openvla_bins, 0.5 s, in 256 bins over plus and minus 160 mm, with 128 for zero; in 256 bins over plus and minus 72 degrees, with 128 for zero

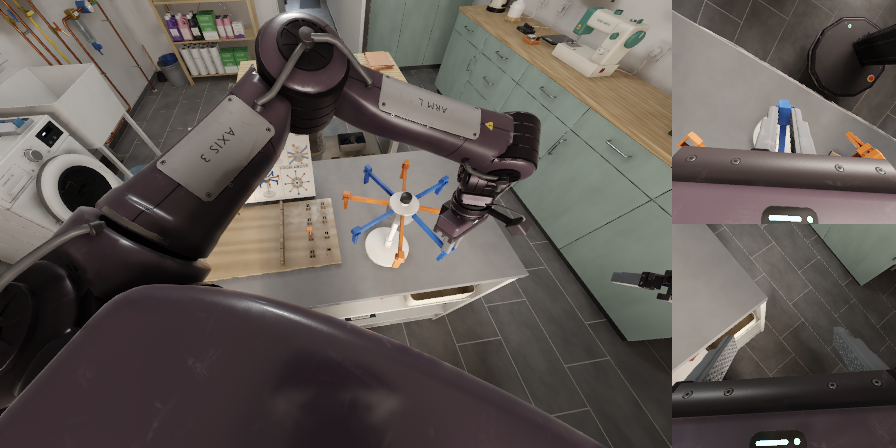R 571 116 384, 40 12 91, 86 29 -42, 110. L 273 51 537, 10 66 75, -84 46 -29, 13. Base. Head 22 57. Camera 1610, 0 -54 -84

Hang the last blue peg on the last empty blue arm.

128 128 128 128 128 128 255 128 125 124 128 128 128 60 128 128 128 128 128
